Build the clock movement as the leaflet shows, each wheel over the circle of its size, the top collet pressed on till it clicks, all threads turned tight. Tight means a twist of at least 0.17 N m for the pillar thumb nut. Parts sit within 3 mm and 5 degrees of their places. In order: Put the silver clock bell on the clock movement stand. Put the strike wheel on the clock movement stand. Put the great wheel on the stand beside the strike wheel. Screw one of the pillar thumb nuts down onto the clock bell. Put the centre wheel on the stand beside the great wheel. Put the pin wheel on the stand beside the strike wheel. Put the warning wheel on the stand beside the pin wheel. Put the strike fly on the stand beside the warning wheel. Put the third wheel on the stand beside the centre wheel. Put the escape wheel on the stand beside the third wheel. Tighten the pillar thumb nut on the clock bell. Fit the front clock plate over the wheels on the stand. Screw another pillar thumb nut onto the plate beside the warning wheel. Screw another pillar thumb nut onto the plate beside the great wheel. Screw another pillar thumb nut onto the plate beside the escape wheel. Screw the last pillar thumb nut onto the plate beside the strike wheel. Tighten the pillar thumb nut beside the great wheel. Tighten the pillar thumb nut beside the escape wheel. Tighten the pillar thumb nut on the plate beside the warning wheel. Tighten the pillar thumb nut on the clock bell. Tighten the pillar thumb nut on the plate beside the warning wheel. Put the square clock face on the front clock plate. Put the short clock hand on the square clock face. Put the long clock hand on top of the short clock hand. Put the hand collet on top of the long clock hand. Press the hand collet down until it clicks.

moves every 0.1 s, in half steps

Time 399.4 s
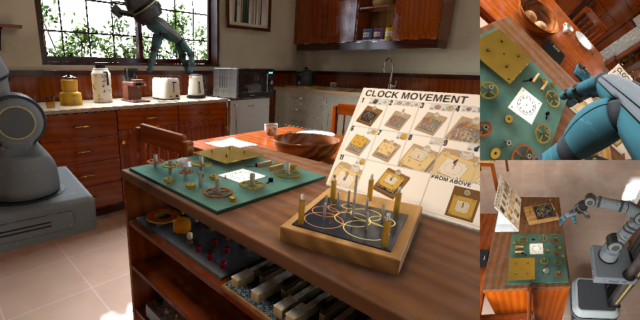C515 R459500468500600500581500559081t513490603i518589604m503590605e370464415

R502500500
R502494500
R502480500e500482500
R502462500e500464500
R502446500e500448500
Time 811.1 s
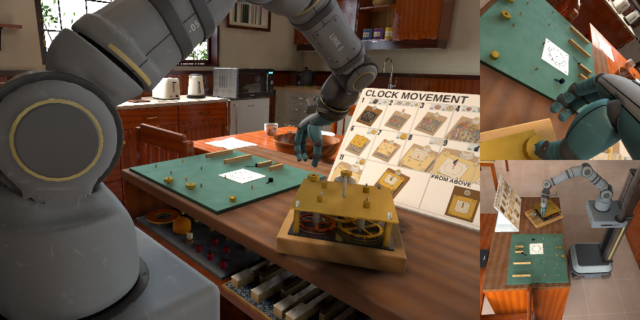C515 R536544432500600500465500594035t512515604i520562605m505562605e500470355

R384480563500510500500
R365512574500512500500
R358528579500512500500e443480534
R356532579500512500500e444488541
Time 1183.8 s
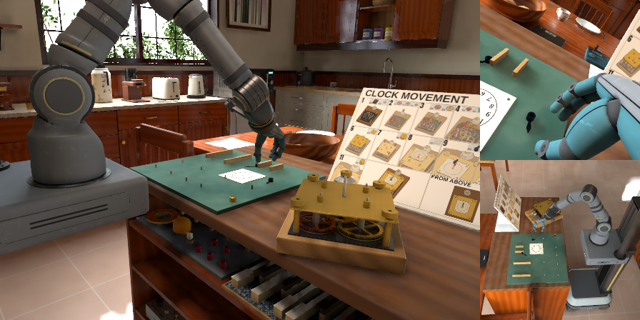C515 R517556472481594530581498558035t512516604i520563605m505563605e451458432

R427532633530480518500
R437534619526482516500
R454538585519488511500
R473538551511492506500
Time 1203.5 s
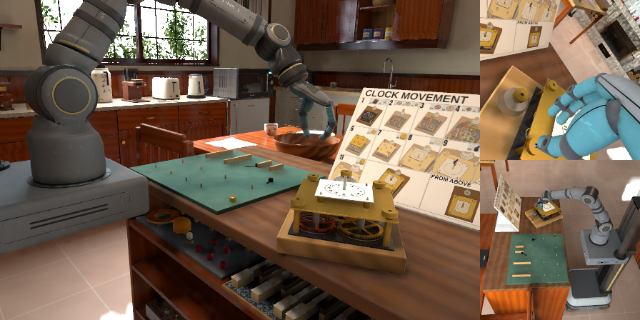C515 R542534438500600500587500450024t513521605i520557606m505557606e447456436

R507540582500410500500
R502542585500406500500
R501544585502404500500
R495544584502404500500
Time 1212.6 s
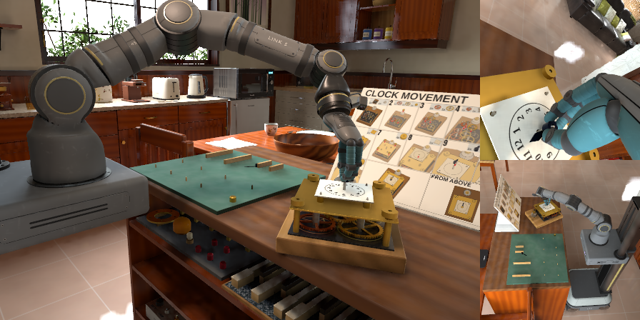C515 R550546406499600499511499401005t512529604i520547606m505548605e470480441

R500516500
R500516500
R500516502
R502512502
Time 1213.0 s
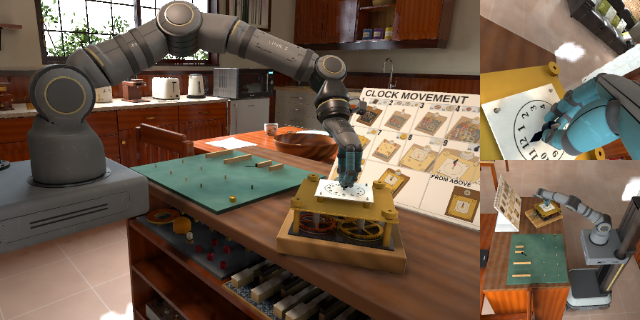C515 R550549406499600499511499401005t512529604i520547606m505548605e470481441

R502508502
hold
Rt503511497i499492497
hold
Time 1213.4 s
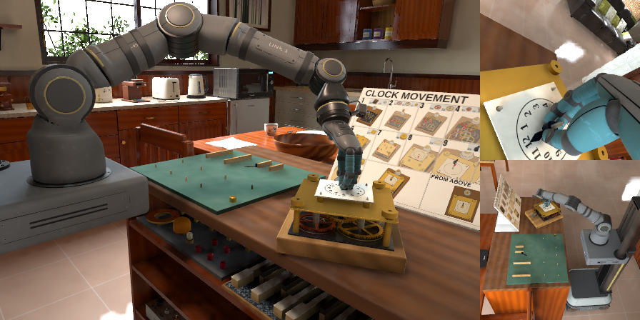C515 R550550406499600499511499401005t512530604i520547606m505548605e470481441

hold
Rt503508497i498494497m500496498
Rt502506498i498495498
Rt502505499i498496499m500497499
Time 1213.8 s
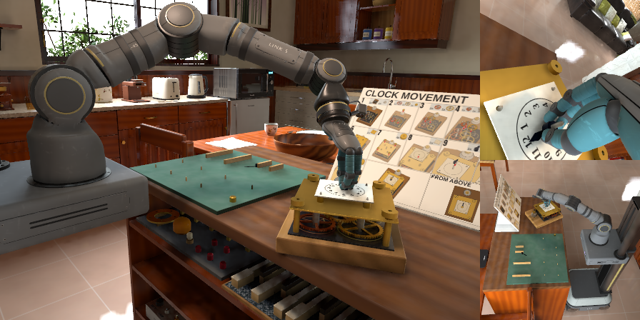C515 R550550406499600499511499401006t512529604i520547605m506548605e470481441

Rt502504499i499496499
Rm500498499
Rt502504499i499496498
Rt502503499
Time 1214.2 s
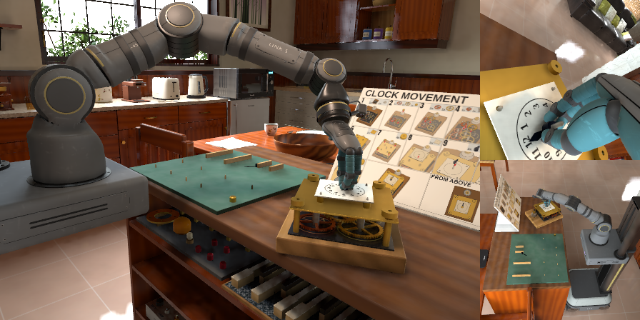C515 R550550406499600499511499401007t512529604i520547606m506548606e470481441

Ri499497499
R500500500
hold
R500500498
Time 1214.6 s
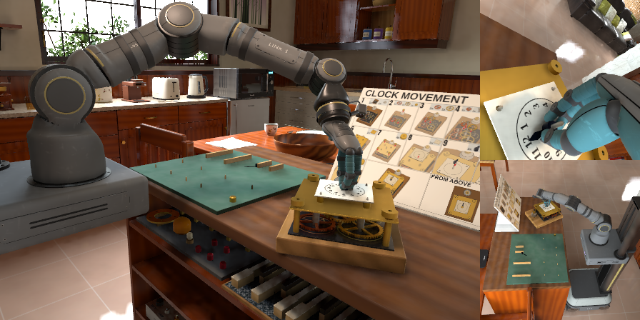C515 R550550406499600499511499401007t513528604i520547606m506548605e470481441

Rt501503500
hold
hold
Rt500502500i500499500m500499500
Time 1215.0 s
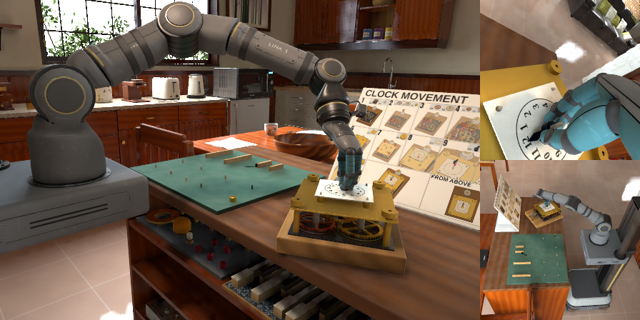C515 R550550406499600499511499401007t513528605i520547606m506548605e470481441

Rt500500499i500501500m500501500
Rt500499499i500501500
Rt500498500i500502500m500502500
Rt500498500i500503500m500503500
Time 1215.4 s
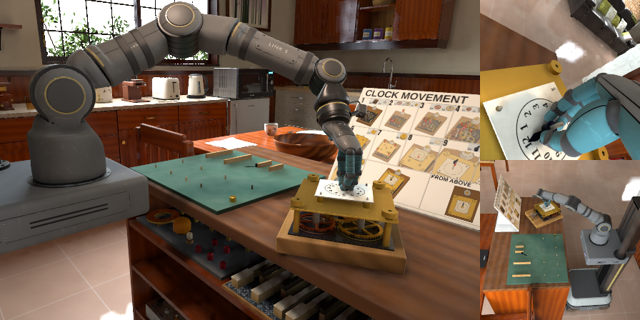C515 R550550406499600499511499401010t513527604i520549606m506549605e470481441

Rt500497500i500503500m500503500
Rt500495500i500508500m500507500
Rt500497500
Rt500498500
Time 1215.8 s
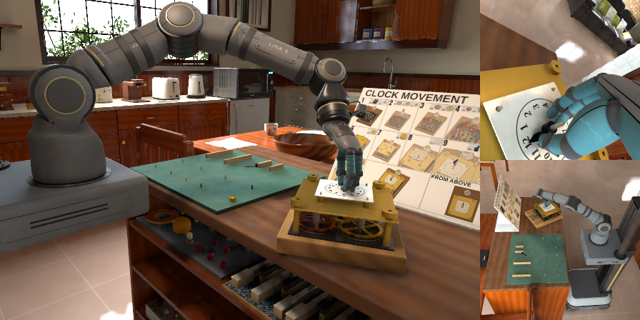C515 R550550406499600499511499401020t513522605i520555606m506555605e470481441

hold
Ri500500499
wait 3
R500478500t500499500i500501500m500501500
R498452502
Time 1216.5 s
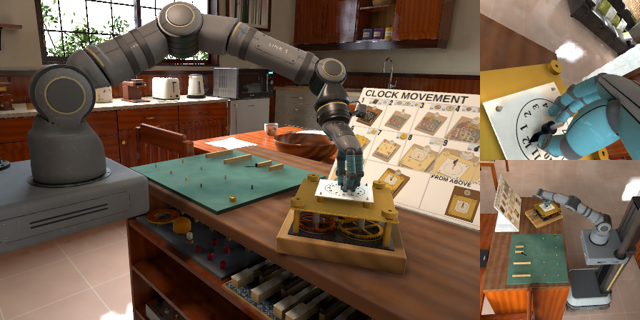C515 R550550406499600499511499401022t513522605i520557605m506557605e470481441

R497410508498496500500
R493384519500488500500
R484396556500464500500
R471430593500438500500
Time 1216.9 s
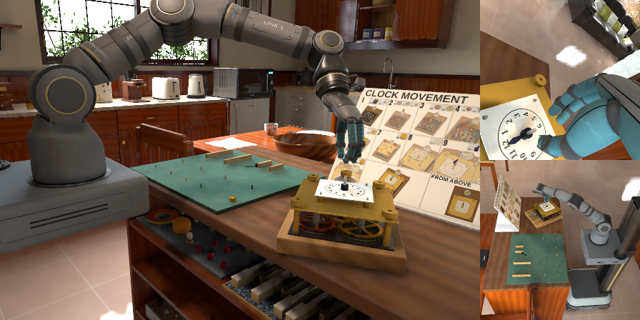C515 R550535409500600499517499401024t513521605i520557605m506558605e465474441

R461474626500418500500
R456506641500410500500
R454524647500406500500
R456530647500406500500
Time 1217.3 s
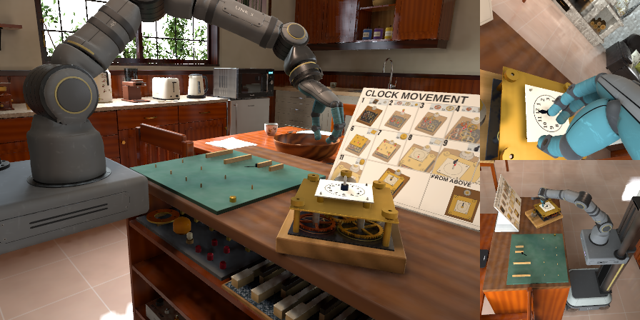C515 R543533429501600498559498419024t513521605i520557605m506558605e451463444

R454532647500404502500
R456532647502404502500
R456532647502404502500
R456530647502406500500
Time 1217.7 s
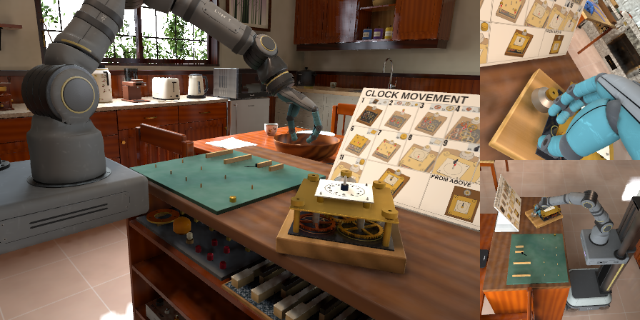C515 R536538453500600499592499460024t513521605i520557605m506558605e442457443

R456530645502406500500
R456530645502406500500
R456530645502406500500
R456532645502404500500
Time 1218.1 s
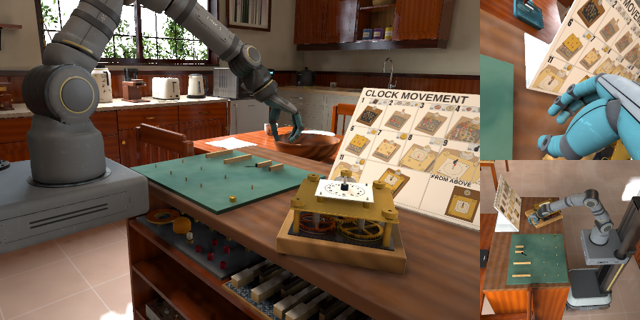C515 R529543476501600499599499511024t513521605i520557605m506558605e442456442

R456532645502404502500
R458532646502404502500
R458530646502406502500
R458532644502406500500
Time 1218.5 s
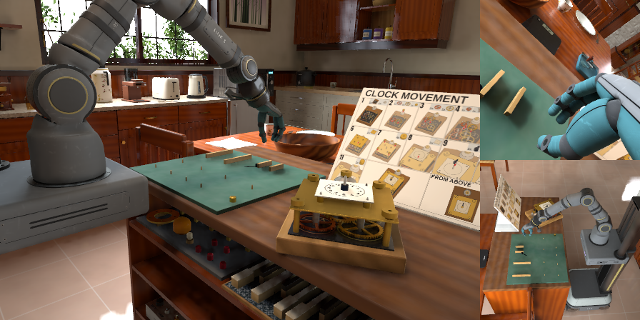C515 R522548499501600499580500559024t513521605i520557605m506558605e451460439

R462546632504414501500
R468564613504426503500
R481574576504450503500
R490574541
